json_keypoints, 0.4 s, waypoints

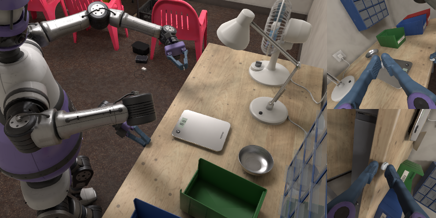R 415 -187 905, 61 -60 -52, 36 -37 85, 16. L 642 -37 1130, -6 -99 -12, -99 7 -14, 2. Camera 241 -880 1823, 24 66 -71, 94 -35 -1
{"right": {"points": [341.6, -114.9, 966.8, 408.0, -180.4, 889.1, 421.1, -193.8, 920.0]}, "left": {"points": [648.6, 81.7, 1144.1, 631.0, -36.5, 1128.5, 652.5, -38.1, 1131.6]}}

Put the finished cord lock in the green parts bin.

{"right": {"points": [341.2, -114.4, 965.0, 409.6, -182.5, 892.9, 417.1, -190.0, 909.9]}, "left": {"points": [649.0, 81.6, 1144.2, 632.1, -36.6, 1128.8, 652.1, -38.1, 1131.6]}}
